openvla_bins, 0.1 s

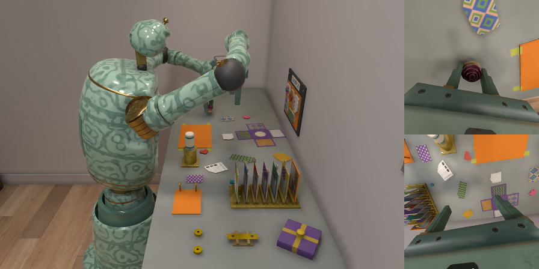R 128 -150 1243, 0 88 47, -10 -47 88, 100. L 35 -140 1679, 2 89 46, -53 40 -74, 40. Base. Camera 713, -1 -88 -47

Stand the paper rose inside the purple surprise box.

133 134 132 128 137 133 232 141 133 117 129 138 134 83 128 128 128
